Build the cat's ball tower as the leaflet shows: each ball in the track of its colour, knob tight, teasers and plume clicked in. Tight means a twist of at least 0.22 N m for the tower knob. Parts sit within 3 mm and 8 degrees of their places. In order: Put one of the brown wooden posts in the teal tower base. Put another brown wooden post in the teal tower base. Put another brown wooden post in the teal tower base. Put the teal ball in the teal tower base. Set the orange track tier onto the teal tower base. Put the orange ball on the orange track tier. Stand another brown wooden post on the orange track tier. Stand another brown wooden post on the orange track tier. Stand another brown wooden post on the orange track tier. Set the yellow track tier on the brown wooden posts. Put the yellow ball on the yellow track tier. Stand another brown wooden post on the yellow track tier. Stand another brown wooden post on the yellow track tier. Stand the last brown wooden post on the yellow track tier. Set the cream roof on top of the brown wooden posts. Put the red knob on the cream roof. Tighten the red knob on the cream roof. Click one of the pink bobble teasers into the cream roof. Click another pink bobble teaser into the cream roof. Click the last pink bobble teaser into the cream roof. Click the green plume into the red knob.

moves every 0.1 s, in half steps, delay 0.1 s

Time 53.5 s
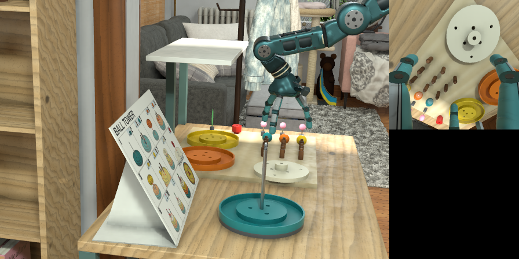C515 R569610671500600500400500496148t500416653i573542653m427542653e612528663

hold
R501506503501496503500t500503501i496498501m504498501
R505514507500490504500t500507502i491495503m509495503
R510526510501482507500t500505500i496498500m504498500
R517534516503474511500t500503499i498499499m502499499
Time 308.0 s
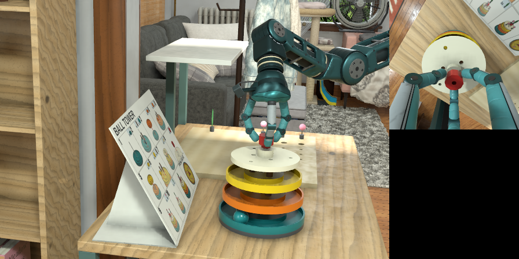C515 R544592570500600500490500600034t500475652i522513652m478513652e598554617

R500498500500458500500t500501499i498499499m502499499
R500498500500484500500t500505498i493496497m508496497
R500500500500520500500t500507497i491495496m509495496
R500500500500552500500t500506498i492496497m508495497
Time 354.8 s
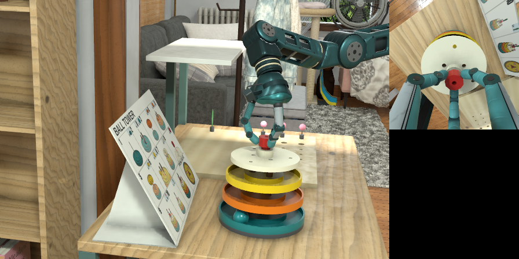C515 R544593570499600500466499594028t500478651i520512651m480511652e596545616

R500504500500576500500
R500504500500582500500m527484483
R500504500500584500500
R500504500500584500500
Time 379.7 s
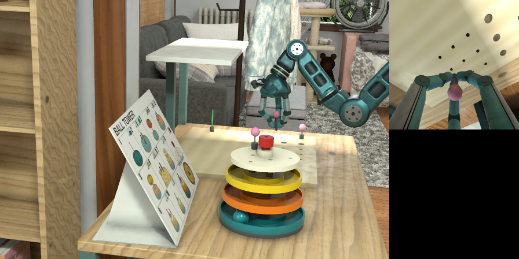C515 R567615689509600499597492522010t500487652i512507652m488507652e626599675

R478476388496474498500t500510495i487492492m512493493
R481476388498474499500
R482476386498472499500
R483478387497472501500
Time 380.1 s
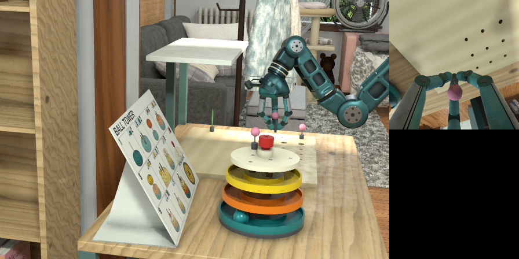C515 R563610665510600499591491540010t500487652i512507652m488507652e621597666

R483476387497474501500
R485476388497474501500
R486476386497474501500
R489476385497474501500
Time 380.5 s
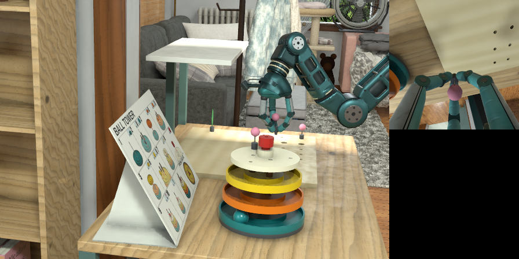C515 R560605642510600500582492557010t500487652i512507652m488507652e615594655

R491476386496474503500
R491476386496474503500i486491492m513492493
R492474387498474504500i486491492
R495476386498476504500i487492492m513492493
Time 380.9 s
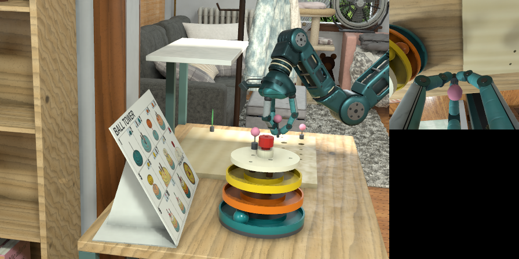C515 R558600618508600501570494572010t500487652i512507652m488507652e611589643

R495478386497476505500i486491492m513492492
R497480387497476505500t500511495m514492492
R499480391497476505500t500512494i485490491m515491491
R502484394497476505500t500513493i483489489m516490489
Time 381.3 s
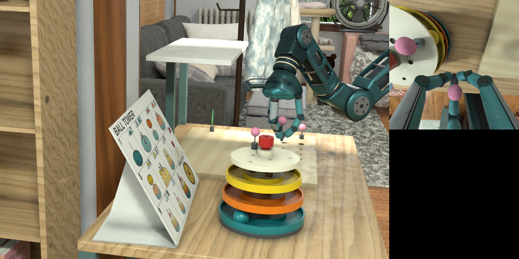C515 R557596595505600501556496583010t500487652i512507652m488507652e609583630

R503490402497478505500t500514492i482489488m518489488
R501498412497480505500m517489489
R502502424497484505500i482489488
R502504440498488504500t500514493i482489488
